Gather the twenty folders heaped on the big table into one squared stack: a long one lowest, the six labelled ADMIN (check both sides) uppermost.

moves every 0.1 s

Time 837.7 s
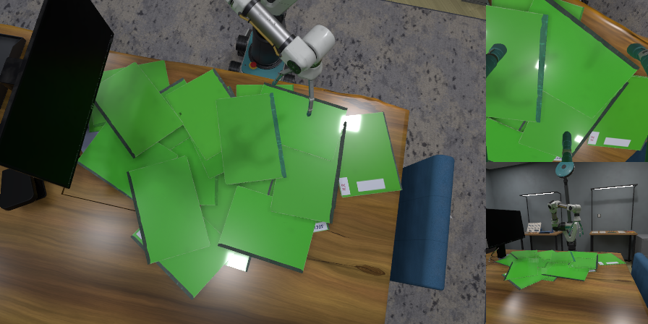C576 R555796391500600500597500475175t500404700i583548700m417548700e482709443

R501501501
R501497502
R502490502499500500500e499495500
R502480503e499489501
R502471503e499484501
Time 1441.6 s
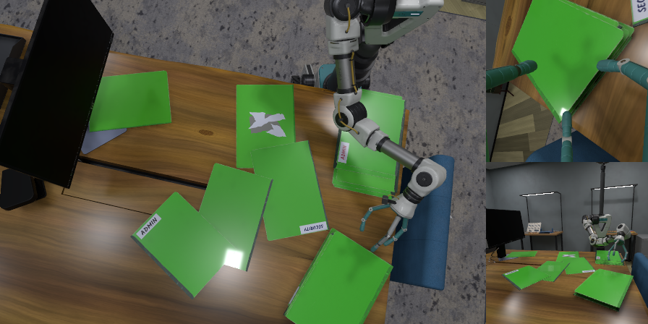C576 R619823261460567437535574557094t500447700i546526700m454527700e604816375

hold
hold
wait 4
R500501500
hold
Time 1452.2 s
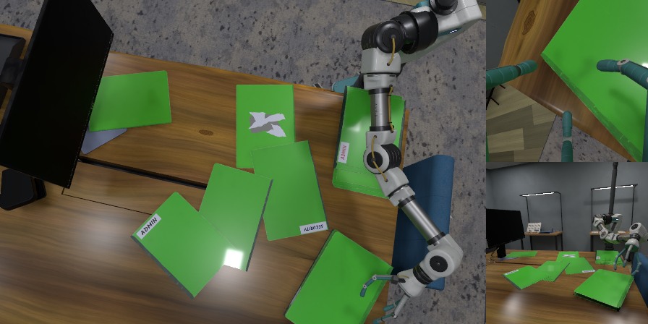C576 R614821205453570446527570566093t500447700i546526700m454527700e621794329

R505494506t500494500i505503500m495502500
R509488511t500489500i510506500m490505500
R514481516t500485500i513508500m486507500
R516477519m490506500
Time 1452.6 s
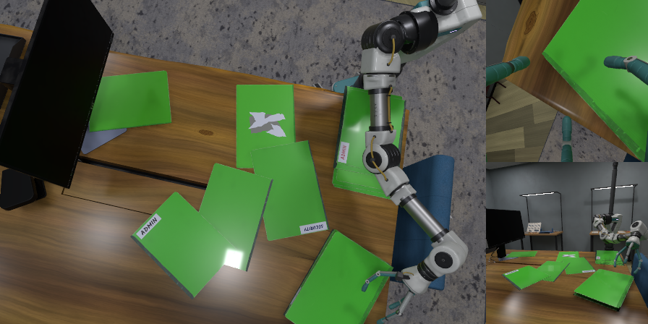C576 R616817208453570446527570566119t500434700i557533700m443533700e621795329

R515478518
R512482515
R508490510
R504495505
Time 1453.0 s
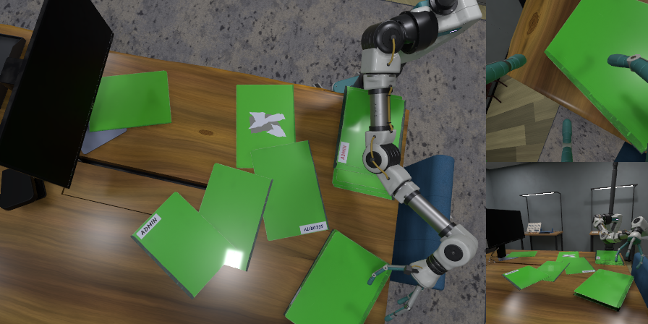C576 R620811212453570446527570566125t500431700i559534700m440535700e621796329

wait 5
R501500502
hold
R502500501
R501500501
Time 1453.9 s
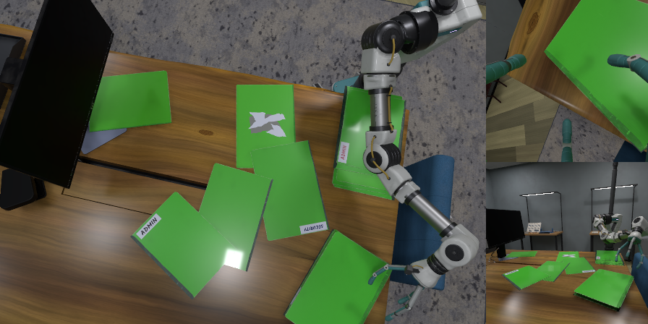C576 R620811212453570446527570566125t500431700i559534700m440535700e622796329

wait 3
R501499501
R501498499499499499500
R501495495497497498500
R501492491495495497500e489496498
R501489488494493496500e483494497
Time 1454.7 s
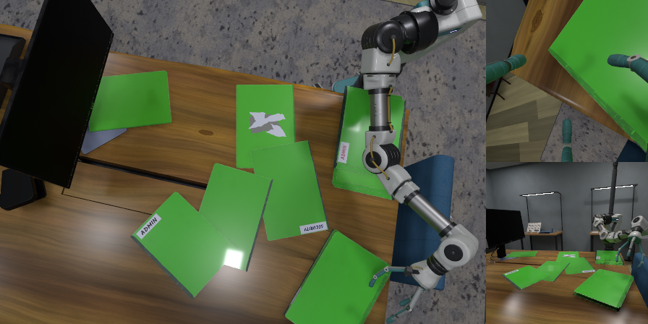C576 R621810210455569443527571565125t500431700i559534700m440535700e621796329

R502485485492492495500e478493497
R504483483491490494500e474493497
R507480482490488493500e470492498
R510478483489485492500e464491498
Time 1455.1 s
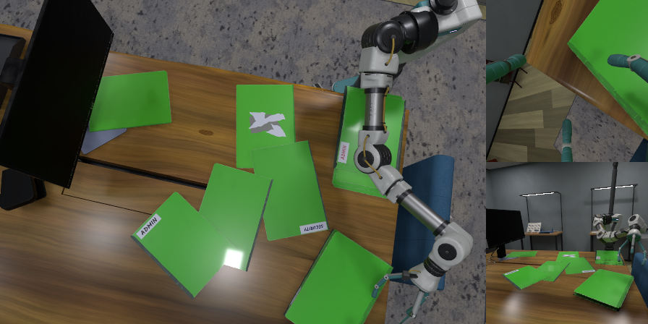C576 R623805204466566433525575561125t500431700i559534700m440535700e612794329

R514476485489483491500e461490500
R516477488489482490500e457490502
R517478492489481490500e454489505
R511481497488482493500e449490509
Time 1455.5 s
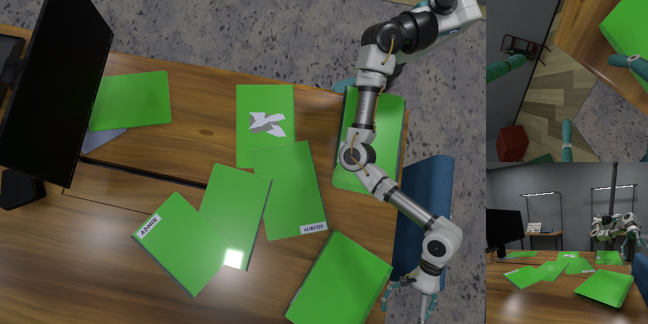C576 R629796198487559420521580556125t500431700i560534700m440535700e598792329

R499484501486484498500e445492513
R482488504483487506500e442496519
R466492506480489515500e440498524
R456495510479490522500e439497529
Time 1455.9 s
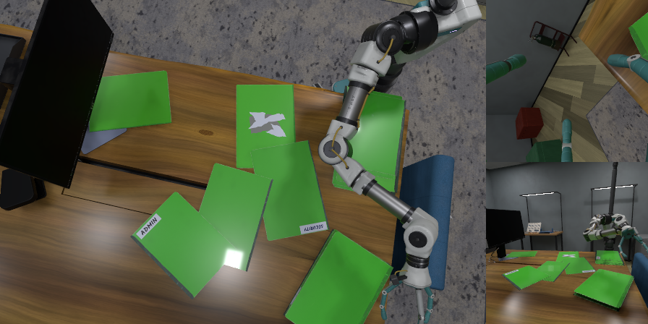C576 R625790197499543410510590542125t500431700i560534700m440535700e579790335

R452501515481490525500e439494533
R449507519485490523500e440488535
R443513521492491519500e441480537
R434518523498493514500e443472539
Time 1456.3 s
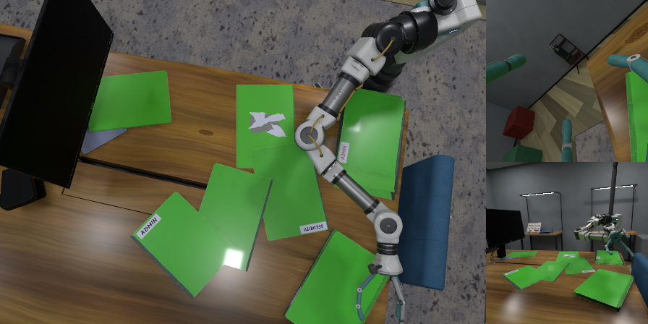C576 R608791202500525403481595525125t500431700i560535700m440535700e558787347

R425521525502495510500e446467542
R419523530505496507500e449464545
R415523536506497506500e452463550
R413523542508498504500e456462553
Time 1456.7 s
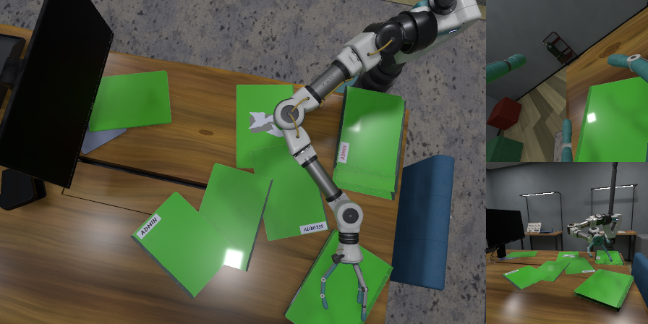C576 R582798210502528404470592526125t500431700i560535700m440535700e540776362

R411523548509499503500e461461555
R411522555509500501500
R412520561510501500500
R414518567510502499500
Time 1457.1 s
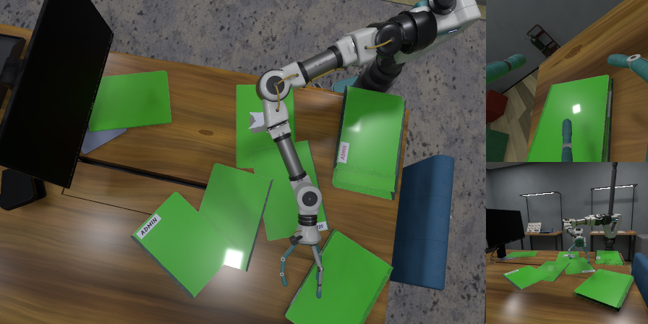C576 R551806228502538408468588535125t500431700i560535700m440535700e527762382

R418516571510503498500e481463562
R421514575510504497500
R427511578509505496500
R431509581509505495500
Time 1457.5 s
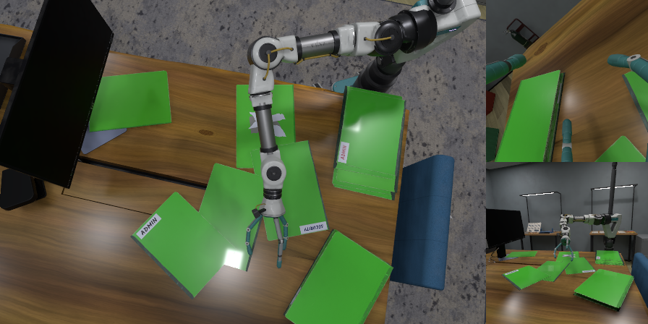C576 R524812252499548412472584546125t500431700i560535700m440535700e521750403

R438506581508506494500
R444504581507506494500
R450501580506507494500
R456500577505507493500
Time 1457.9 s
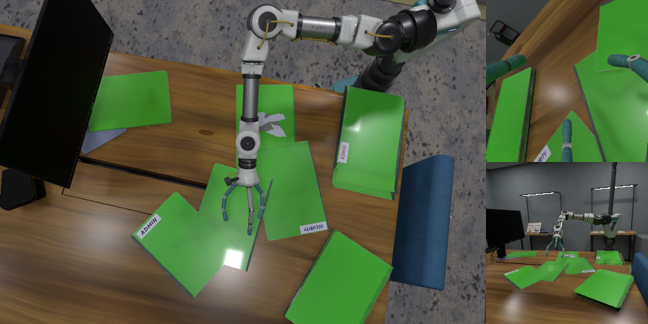C576 R503814279497555417481582555125t500431700i560535700m440535700e521740423

R462498574505507493500
R468497570504506493500
R473497565503506493500
R478496559502506494500e514481530
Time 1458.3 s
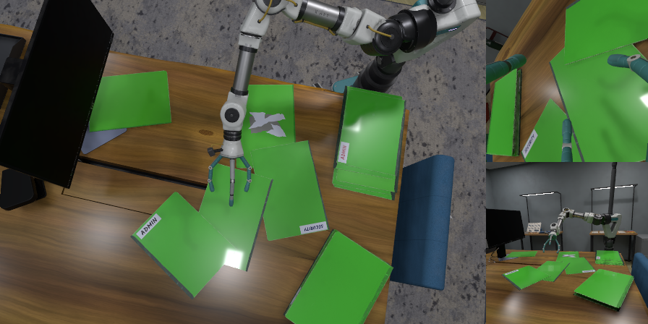C576 R491813303495559420492580560125t500431700i560535700m440535700e525732439

R482496553502506494500e514482525
R486496546502505495500
R490496538501504496500
R492497532501503497500
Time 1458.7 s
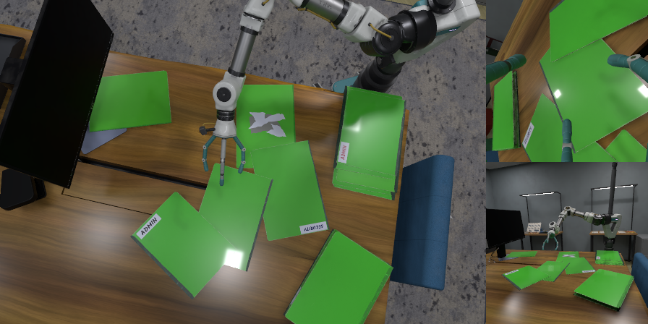C576 R485812319494561421501579561125t500431700i560535700m440535700e530727449

R494498525500502497500
R496498517500502498500
R498499510
hold
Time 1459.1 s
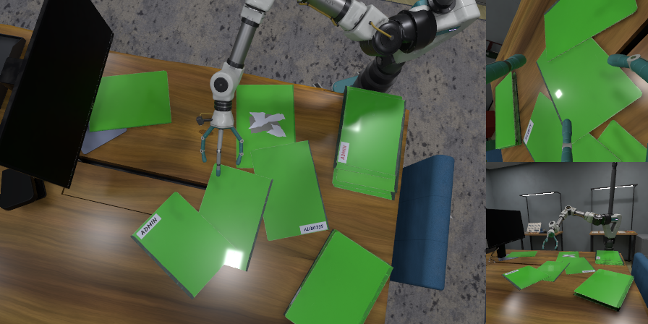C576 R483811326494561421505579561125t500431700i560535700m440535700e532726453

hold
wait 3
R502500500
R502501499
hold
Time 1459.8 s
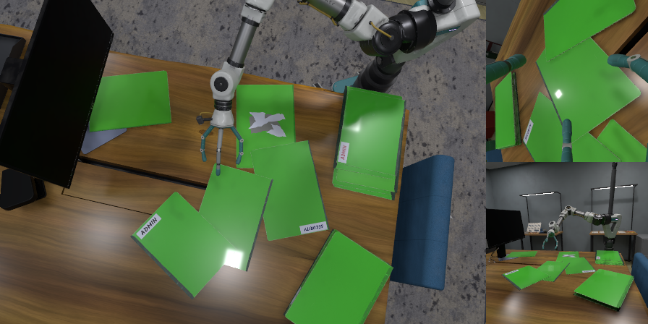C576 R483811326493561421505579561125t500431700i560535700m440535700e532726453

hold
hold
hold
B496496494
B489486481
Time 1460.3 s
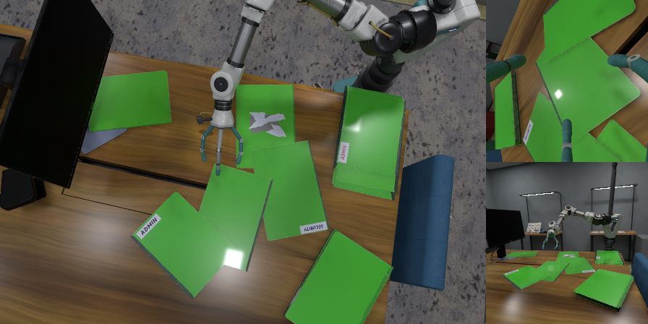C576 R482811327493562422505579561125t500431700i560535700m440535700e532726454

B482475467
B474465454
B466457445
B462454440
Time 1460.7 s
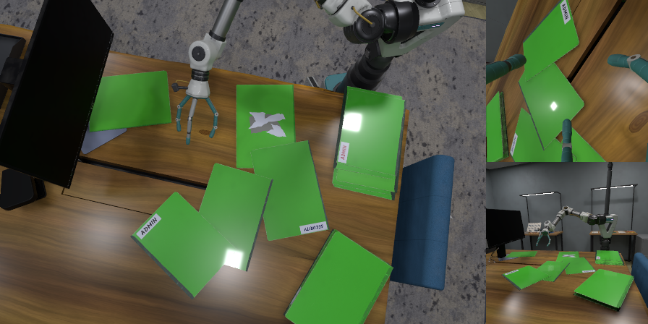C576 R453811358482562423513579560125t500431700i560535700m440535700e517727476

B462453435
B462455434
B464458437
B468462444
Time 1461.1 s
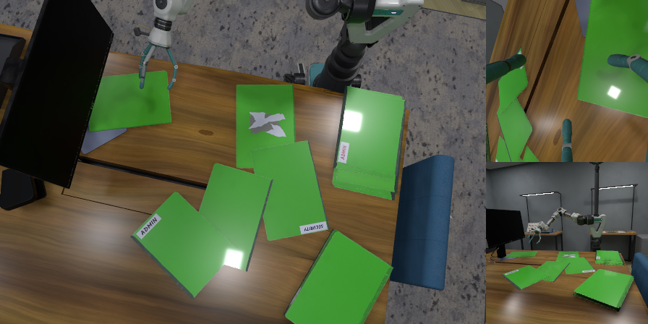C576 R413813413468562428525579556125t500431700i560535700m440535700e502726516

B474468453
B481476465
B489485479
hold
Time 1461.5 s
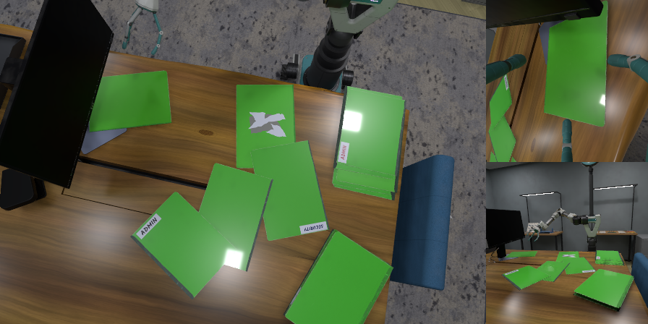C576 R398812446460561432531579553125t500431700i560535700m440535700e499725539

hold
hold
hold
hold
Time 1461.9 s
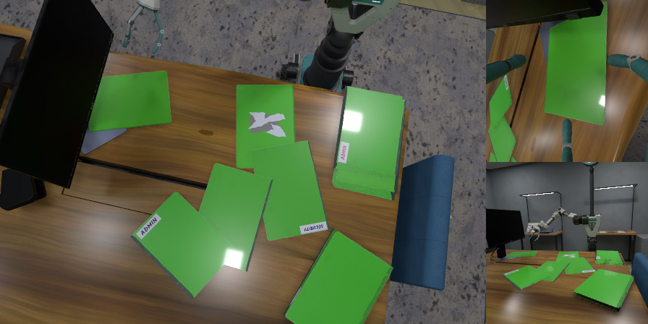C576 R400811446460561432531579553125t500431700i560535700m440535700e499725539

hold
hold
hold
hold
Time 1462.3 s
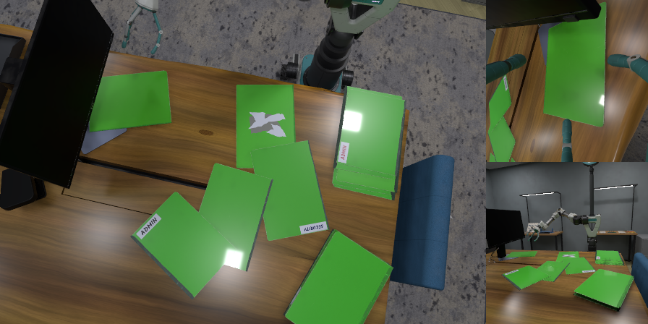C576 R399811445460561432531579553125t500431700i560535700m440535700e498726538

hold
R503505487503497499500
R506510473506494497500
R508515457509491495500
R510519447511489494500
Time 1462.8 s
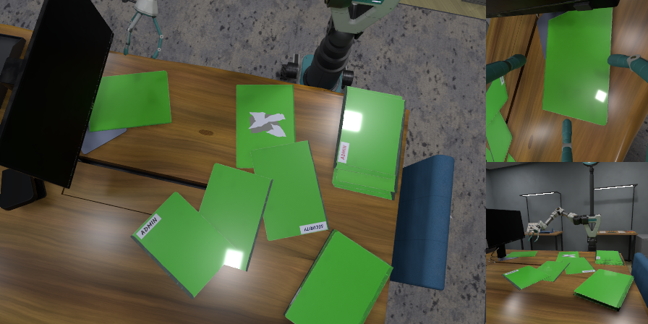C576 R400814438466566433530575559125t500431700i560535700m440535700e493722531

R511521443512488495500
R512522441513487495500
R513522441513487495500
R513522441513487496500
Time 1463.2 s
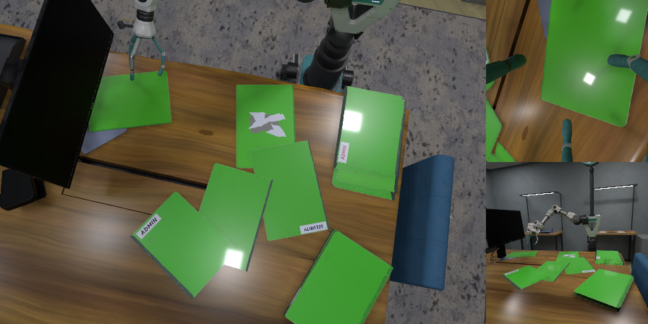C576 R405822419479577440524563573125t500431700i560535700m440535700e481716510

R513522441513488496500e473498425
R513522441513488497500e476503424
R513522441513488497500
R513523443513488498500
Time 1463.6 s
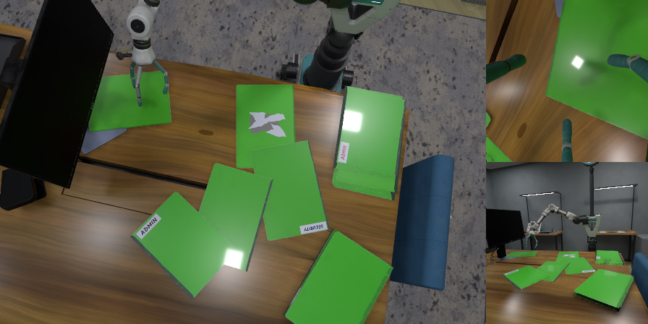C576 R409829400491587451515550585125t500431700i560535700m440535700e474715485

R512522444513488498500e485522435
R513522445512488499500e486529440
R512521447512489499500e488534444
R512520449512489500500e491537444
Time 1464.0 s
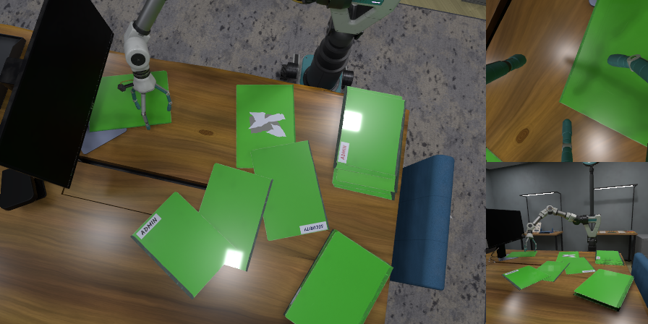C576 R413837381498593464503536593125t500431700i560535700m440535700e470722464

R511520454511490500500e495536445
R510521462509490501500e499532451
R508522473506491501500
R506521486503492501500
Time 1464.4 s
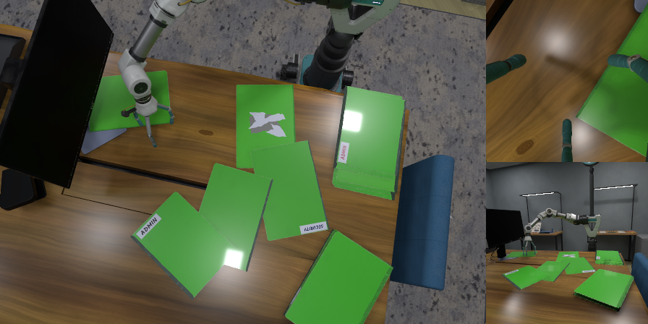C576 R416845368501597475492525597125t500431700i560535700m440535700e469731447

R504517494500494501500
hold
hold
hold
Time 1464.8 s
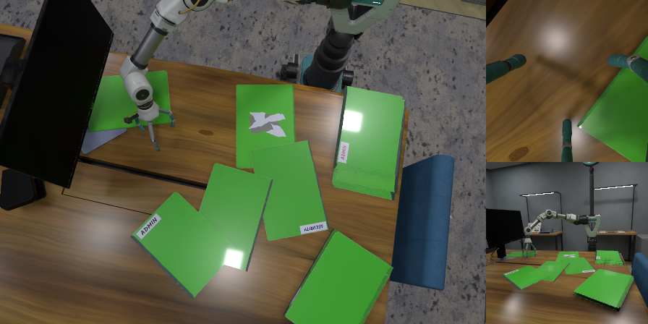C576 R417849366502597476487524596125t500431700i560535700m440535700e469735445

hold
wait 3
R501499503
hold
hold
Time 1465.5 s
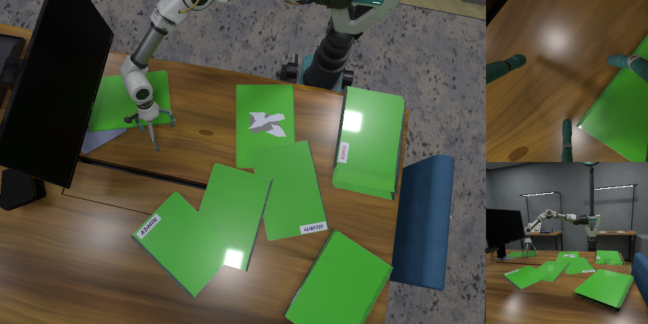C576 R417849367502597476487524596125t500431700i560535700m440535700e469735445

hold
hold
R501500507
R501500514501499500500
R503500521501497501500
